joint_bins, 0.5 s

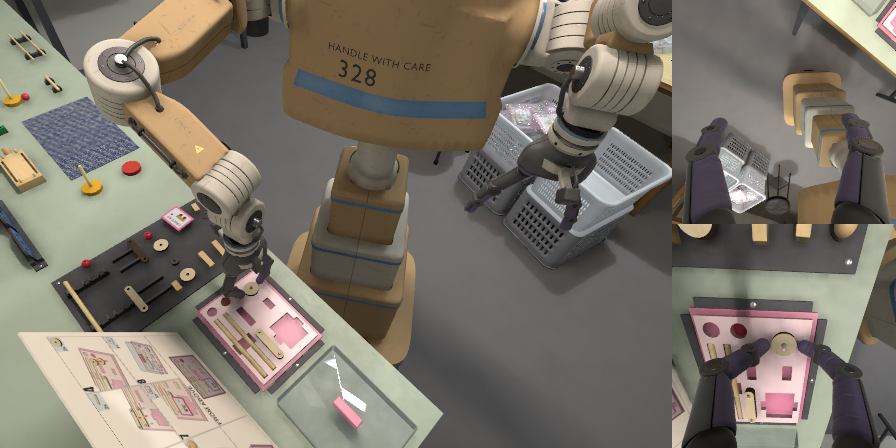R joints 84 23 -109 93 -68 -7 13, 377 -201 22, 0 0 -100, -83 56 0, 31, tips 0 -24 146, 0 23 146. L joints 142 33 -118 129 -65 34 -87, 299 233 290, 0 0 -100, 0 -100 0, 126, tips 0 75 146, 0 -74 147. Torso joints 535. Base. Camera 748 -13 757, -61 -5 -79, -18 98 8

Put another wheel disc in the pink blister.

133 131 133 135 121 131 140 72 128 127 128 128 129 128 128 128 128 128 128 128 128 255 128 128 128 128 128 128 128 128 128 128
